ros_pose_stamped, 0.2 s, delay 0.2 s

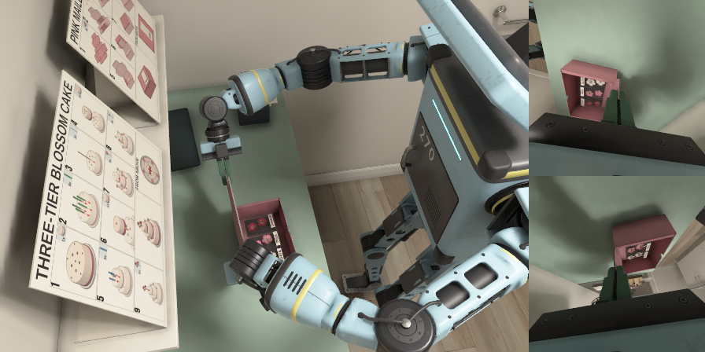R 589 -133 158, -8 64 -76, -99 -13 0, 3. L 553 160 169, 3 -25 -97, 99 12 0, 2. Base. Camera 558 560 1184, -6 -56 -83, -99 12 0
right_pose: {position: {x: 0.5891, y: -0.1331, z: 0.1580}, orientation: {x: -0.705, y: 0.620, z: 0.257, w: 0.228}}
right_gripper: {position: 0.0027}
left_pose: {position: {x: 0.5531, y: 0.1603, z: 0.1686}, orientation: {x: 0.658, y: 0.742, z: -0.087, w: 0.095}}
left_gripper: {position: 0.0023}
base: {forward: 0.0000, left: 0.0000, turn_left: 0.000}

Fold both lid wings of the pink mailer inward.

right_pose: {position: {x: 0.5815, y: -0.1332, z: 0.1570}, orientation: {x: -0.658, y: 0.668, z: 0.240, w: 0.250}}
right_gripper: {position: 0.0000}
left_pose: {position: {x: 0.5455, y: 0.1588, z: 0.1686}, orientation: {x: 0.603, y: 0.787, z: -0.075, w: 0.106}}
left_gripper: {position: 0.0000}
base: {forward: -0.0001, left: 0.0001, turn_left: -0.001}
